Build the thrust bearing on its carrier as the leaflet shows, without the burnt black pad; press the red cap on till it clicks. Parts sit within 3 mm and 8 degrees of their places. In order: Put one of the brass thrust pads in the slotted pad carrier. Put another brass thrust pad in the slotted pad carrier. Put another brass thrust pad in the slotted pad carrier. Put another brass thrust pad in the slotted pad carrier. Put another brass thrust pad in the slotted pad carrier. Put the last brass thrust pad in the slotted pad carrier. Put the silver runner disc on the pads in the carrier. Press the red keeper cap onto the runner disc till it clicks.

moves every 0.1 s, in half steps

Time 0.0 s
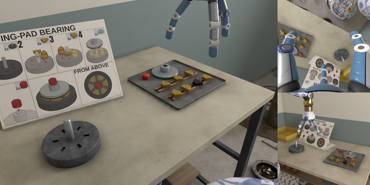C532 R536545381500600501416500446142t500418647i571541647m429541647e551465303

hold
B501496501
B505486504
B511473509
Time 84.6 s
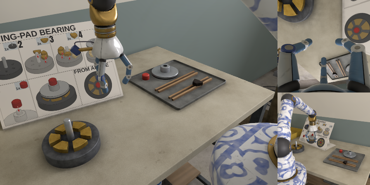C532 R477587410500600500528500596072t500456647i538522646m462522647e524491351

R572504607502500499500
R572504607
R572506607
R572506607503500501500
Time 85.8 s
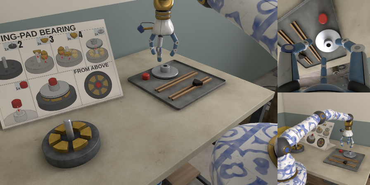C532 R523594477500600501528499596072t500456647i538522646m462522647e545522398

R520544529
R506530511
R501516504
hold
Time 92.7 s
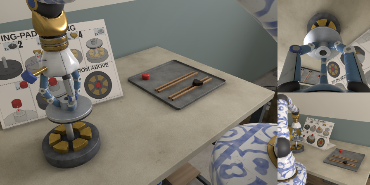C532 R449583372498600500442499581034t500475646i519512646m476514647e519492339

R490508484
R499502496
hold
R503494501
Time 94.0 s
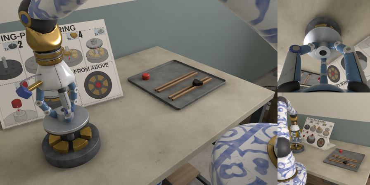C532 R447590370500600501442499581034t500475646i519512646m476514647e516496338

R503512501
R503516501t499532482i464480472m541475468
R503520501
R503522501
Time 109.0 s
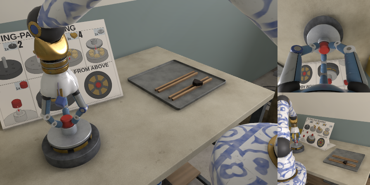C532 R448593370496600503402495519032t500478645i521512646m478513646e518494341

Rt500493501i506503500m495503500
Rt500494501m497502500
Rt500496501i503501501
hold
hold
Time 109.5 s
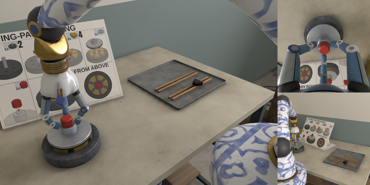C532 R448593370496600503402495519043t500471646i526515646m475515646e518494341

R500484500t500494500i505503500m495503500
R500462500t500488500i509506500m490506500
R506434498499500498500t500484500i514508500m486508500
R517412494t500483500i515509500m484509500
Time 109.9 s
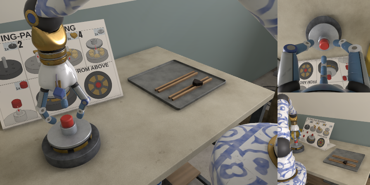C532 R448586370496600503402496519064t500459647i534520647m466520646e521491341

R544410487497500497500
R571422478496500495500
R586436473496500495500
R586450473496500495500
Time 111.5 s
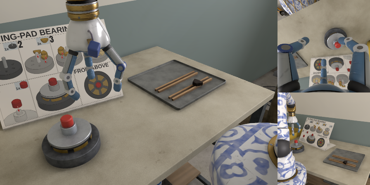C532 R472563362500600500402500520088t500448647i545526647m455526646e543473335

hold
hold
hold
hold
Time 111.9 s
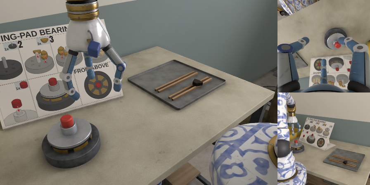C532 R472564362500600500402500520088t500448647i545526647m455526646e543473335

done
